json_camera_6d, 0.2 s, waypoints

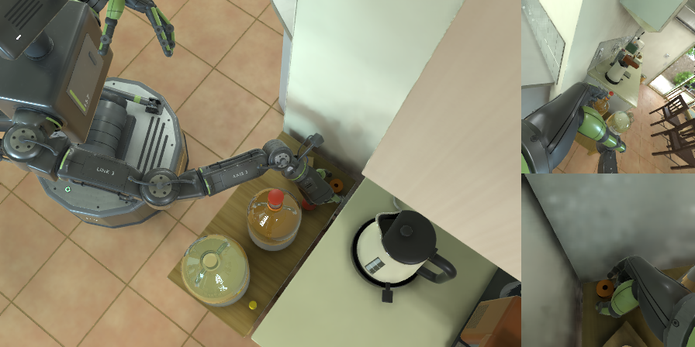R 201 34 1425, 53 -1 85, 44 86 -26, 35, tips 15 12 125, 15 81 125, 6 43 74, -10 40 66, -22 39 59. L -232 -231 973, 1 99 14, -99 2 -11, 96, tips 15 12 123, 21 -106 124, 4 -106 125, -13 -107 122, -28 -104 102. Base. Camera 1399, 0 -31 -95
{"right": {"position": [0.201, 0.034, 1.425], "rotation": [0.724, -0.510, -0.464, 0.438, 0.860, -0.260], "gripper": 0.035, "thumb": [0.015, 0.012, 0.125], "index": [0.015, 0.081, 0.125], "middle": [0.006, 0.043, 0.074], "ring": [-0.010, 0.040, 0.066], "little": [-0.022, 0.039, 0.059]}, "left": {"position": [-0.232, -0.231, 0.973], "rotation": [0.110, 0.135, -0.985, -0.994, 0.022, -0.108], "gripper": 0.096, "thumb": [0.015, 0.012, 0.123], "index": [0.021, -0.106, 0.124], "middle": [0.004, -0.106, 0.125], "ring": [-0.013, -0.107, 0.122], "little": [-0.028, -0.104, 0.102]}, "base": [0.000, 0.000, 0.000]}

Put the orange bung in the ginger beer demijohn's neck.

{"right": {"position": [0.202, 0.034, 1.425], "rotation": [0.724, -0.510, -0.464, 0.438, 0.860, -0.261], "gripper": 0.026, "thumb": [0.015, 0.019, 0.124], "index": [0.015, 0.077, 0.125], "middle": [0.006, 0.043, 0.074], "ring": [-0.010, 0.040, 0.066], "little": [-0.021, 0.040, 0.059]}, "left": {"position": [-0.232, -0.231, 0.973], "rotation": [0.108, 0.135, -0.985, -0.994, 0.023, -0.106], "gripper": 0.096, "thumb": [0.015, 0.012, 0.123], "index": [0.021, -0.106, 0.124], "middle": [0.004, -0.106, 0.125], "ring": [-0.013, -0.107, 0.122], "little": [-0.028, -0.104, 0.102]}, "base": [0.000, 0.000, 0.000]}
